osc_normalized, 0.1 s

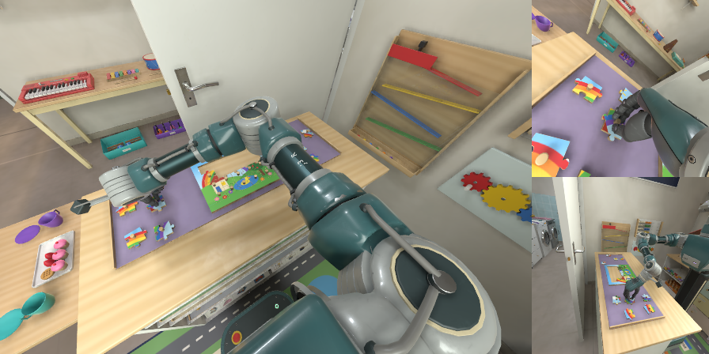R 572 114 30, -1 0 -100, 100 -1 -1, 5, tips 15 36 125, 24 55 126, 7 56 126, -10 40 66, -21 39 59. Base. Camera 118 -41 542, 53 -33 -78, -53 -85 0

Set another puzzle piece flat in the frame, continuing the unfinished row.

[-0.002, 0.001, 0.003, 0.000, 0.000, 0.000, 1.00, 0.000, 0.000, 0.000, 0.000, 0.000, 0.000, 0.000, 0.000, 0.000, 0.000, 0.000, -0.009, -0.001, 0.000, -0.006, 0.000, 0.000, 0.000]
